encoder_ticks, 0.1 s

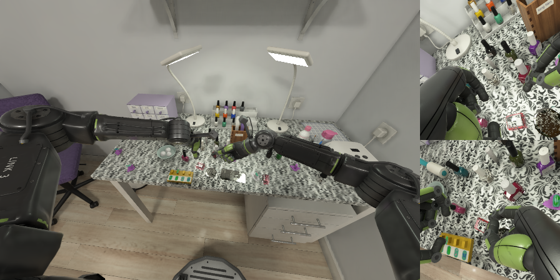R joints 74 32 -87 87 103 -45 72, 491 32 864, -46 79 -42, 78 12 -62, 0, tips 33 78 95, 29 110 122, 5 40 64, -10 37 59, -22 37 55. L joints 97 39 -108 110 54 -64 86, 517 111 874, -1 -9 -100, -100 -1 1, 19, tips 17 -23 107, 17 -71 108, 6 -43 74, -10 -40 66, -22 -40 59. Torso joints 355. Base. Head 7 42. Camera 106 10 1329, 73 9 -68, 12 -99 0
2894,2413,1054,3041,3221,1540,2862,0,33,78,95,29,110,122,5,40,64,-10,37,59,-22,37,55,3156,2487,824,3302,2658,1323,3032,19,17,-23,107,17,-71,108,6,-43,74,-10,-40,66,-22,-40,59,355,0,0,2048,2126,2530

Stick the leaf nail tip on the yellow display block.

2887,2450,1085,2967,3284,1460,2725,0,33,78,95,29,111,122,5,40,64,-10,37,59,-22,37,55,3139,2358,842,3188,2675,1308,3055,19,17,-23,107,17,-70,108,6,-43,74,-10,-40,66,-21,-40,58,355,0,0,2048,2125,2529
